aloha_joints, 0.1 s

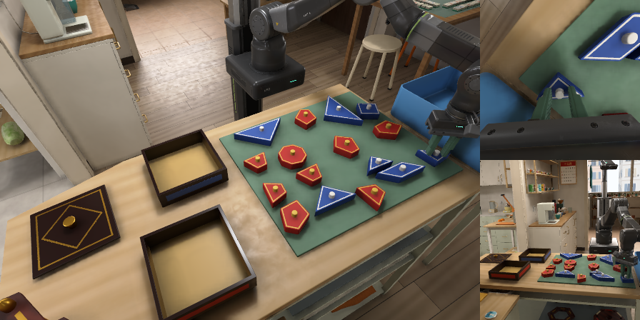R joints -14 70 32 0 77 53, 785 115 46, 0 0 -100, -63 -78 0, 26. Torso joints 473. Base. Camera 1046 -599 616, -64 28 -72, 45 89 -6
[-0.245, 1.224, 0.562, 0.000, 1.352, 0.927, 0.24, 0.473, 0.000, 0.000, 0.000]

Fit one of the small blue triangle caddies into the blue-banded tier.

[-0.246, 1.224, 0.561, 0.000, 1.352, 0.927, 0.00, 0.473, 0.000, 0.000, 0.000]
